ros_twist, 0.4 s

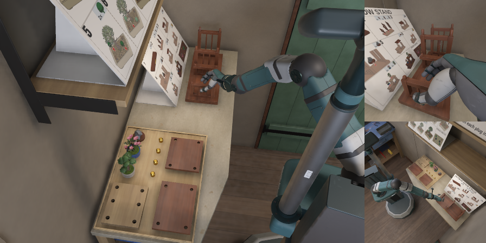R 453 604 960, -13 67 -73, 98 22 2, 45, tips 15 17 124, 21 77 125, 4 77 125. Base. Camera -578 304 2010, 59 23 -77, 36 -93 0

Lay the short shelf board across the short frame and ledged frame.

twist: {linear: {x: 0.001, y: -0.022, z: 0.068}, angular: {x: -0.01, y: -0.01, z: -0.02}}
gripper: {position: 0.045}
thumb: {thumb_x: 0.000, thumb_y: 0.000, thumb_z: 0.000}
index: {index_x: 0.000, index_y: 0.000, index_z: 0.000}
middle: {middle_x: 0.000, middle_y: 0.000, middle_z: 0.000}
cmd_vel: {linear: {x: 0.000, y: 0.000}, angular: {z: 0.000}}
